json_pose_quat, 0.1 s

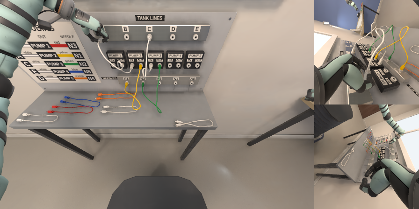R 339 -443 1152, 45 -12 -88, 26 97 0, 0, tips 15 30 91, 16 48 92, 5 36 62. L 621 230 1206, 45 -1 -89, 1 100 0, 3, tips 16 -28 90, 15 -48 92, 6 -38 52. Base. Head 0 43. Camera 136 -1 1372, 65 0 -76, 0 -100 0
{"right": {"position": [0.339, -0.443, 1.152], "rotation": [0.239, 0.126, 0.962, -0.029], "gripper": 0.000, "thumb": [0.015, 0.030, 0.091], "index": [0.016, 0.048, 0.092], "middle": [0.005, 0.036, 0.062]}, "left": {"position": [0.621, 0.230, 1.206], "rotation": [0.232, 0.005, 0.973, -0.001], "gripper": 0.003, "thumb": [0.016, -0.028, 0.090], "index": [0.015, -0.048, 0.092], "middle": [0.006, -0.038, 0.052]}, "base": [0.000, 0.000, 0.000], "head": [0.000, 0.749]}

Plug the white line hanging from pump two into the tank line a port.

{"right": {"position": [0.339, -0.444, 1.152], "middle": [0.005, 0.036, 0.063]}, "left": {"position": [0.627, 0.225, 1.207], "gripper": 0.000, "thumb": [0.017, -0.039, 0.085], "index": [0.018, -0.035, 0.083]}}
